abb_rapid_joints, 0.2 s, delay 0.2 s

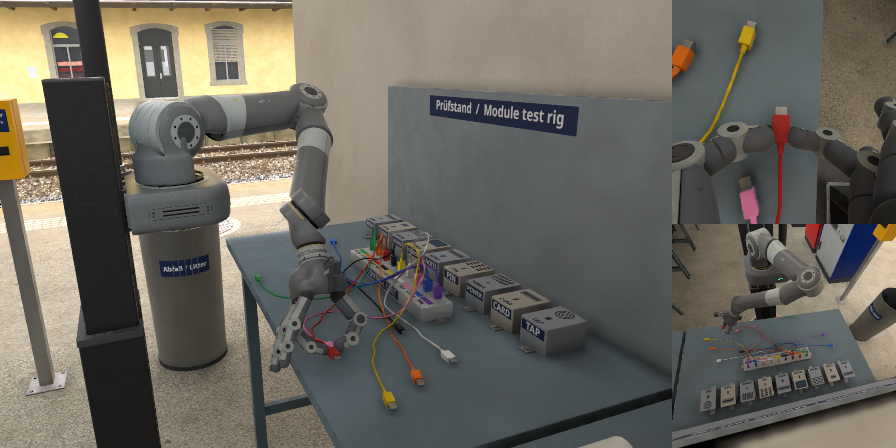R joints -30 84 -55 141 -33 -36 -125, 277 -328 43, -6 -59 -80, -100 -1 8, 11, tips 0 -21 156, 30 99 175, 0 13 160, -30 99 174. Torso joints 909. Base. Camera -35 -1163 554, 35 89 -28, 93 -38 -3
MoveAbsJ [-29.5,84.1,-55.0,141.4,-32.6,-36.4,-124.7], vmax, fine, tool0;
g_MoveTo 11.5;
Set_thumb [0.0,-21.3,156.4];
Set_index [30.3,99.4,174.6];
Set_middle [0.0,13.5,159.8];
Set_ring [-30.3,99.3,174.1];
Set_torso [909.3];
Set_base [0.0,0.0,0.0];

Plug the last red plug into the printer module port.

MoveAbsJ [-30.0,78.9,-58.2,141.9,-38.7,-34.6,-124.4], vmax, fine, tool0;
g_MoveTo 0.0;
Set_thumb [0.0,-12.9,152.1];
Set_index [30.3,94.1,176.5];
Set_middle [0.0,-2.5,149.7];
Set_ring [-30.3,93.9,176.8];
